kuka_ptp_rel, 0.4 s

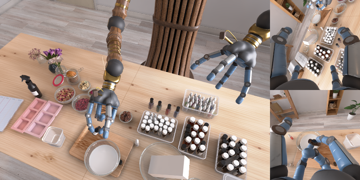R joints 17 34 -44 78 -4 -46 172, 981 -105 177, 88 6 -47, -32 -65 -69, 65, tips 0 -110 179, 18 0 180, 0 -25 113, -17 -1 180. L joints 83 75 -92 126 -116 49 -73, 691 306 347, 65 -39 -65, -50 -86 1, 195, tips 0 110 179, 110 0 179, 0 -110 179, -110 0 179. Torso joints 394. Camera 1246 182 921, -56 -22 -80, -36 93 -1

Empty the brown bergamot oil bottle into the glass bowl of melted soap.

R: PTP_REL {A1 -16.50, A2 6.21, A3 18.29, A4 -20.97, A5 -11.14, A6 10.85, A7 -0.25}
R: GRIP(64.2)
L: PTP_REL {A1 0.06, A2 -0.07, A3 -0.08, A4 0.10, A5 -0.19, A6 0.01, A7 0.07}
SET_torso({t1 1.1})
